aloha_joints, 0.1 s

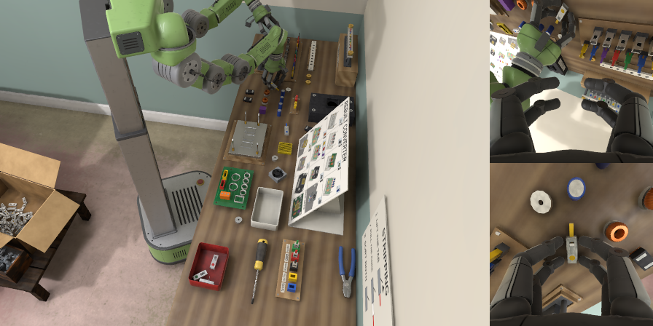R joints -34 46 9 38 38 -115 -122, 566 135 855, 0 0 -100, -97 -25 0, 22, tips 19 -19 147, 18 19 147, -18 20 147, -18 -20 147. L joints 27 4 78 23 95 -120 -98, 612 246 1037, 38 -70 -60, 63 67 -39, 33, tips 18 25 131, 18 -24 130, -18 -24 131, -18 23 130. Torso joints 721. Base. Camera -36 -1153 1990, 21 59 -78, 94 -33 0
[0.475, 0.067, 1.358, 0.393, 1.653, -2.099, -1.703, 0.26, 0.018, 0.025, 0.131, 0.018, -0.024, 0.130, -0.018, -0.024, 0.131, -0.018, 0.023, 0.130, -0.601, 0.803, 0.164, 0.669, 0.662, -2.005, -2.133, 0.18, 0.019, -0.019, 0.147, 0.018, 0.019, 0.147, -0.018, 0.020, 0.147, -0.018, -0.020, 0.147, 0.721, 0.000, 0.000, 0.000]

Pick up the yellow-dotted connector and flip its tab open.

[0.475, 0.069, 1.356, 0.392, 1.653, -2.099, -1.703, 0.26, 0.018, 0.025, 0.131, 0.018, -0.025, 0.131, -0.018, -0.024, 0.131, -0.018, 0.023, 0.130, -0.602, 0.803, 0.162, 0.668, 0.659, -2.000, -2.135, 0.10, 0.019, -0.015, 0.147, 0.018, 0.013, 0.147, -0.018, 0.015, 0.147, -0.018, -0.015, 0.147, 0.721, 0.000, 0.000, 0.000]
